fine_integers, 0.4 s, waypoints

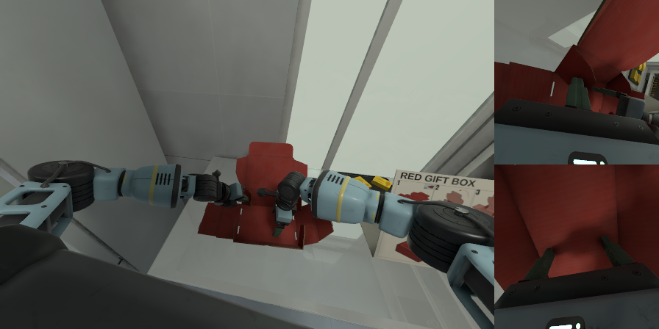R 474 -3 16, -2 13 -99, 99 14 0, 90. L 517 130 59, 50 -47 -73, 11 -80 59, 0. Base. Head 14 40. Camera 116 20 594, 74 19 -65, 24 -97 0
47440,-282,1578,-19940,-22909,-1352,9013,51748,12977,5855,24586,3550,6101,0,0,0,0,2454,7049

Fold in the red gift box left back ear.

47454,-373,-106,-19945,-22846,-1411,9017,53427,11145,4271,24626,3545,6101,0,-1,6,-1,2469,7047
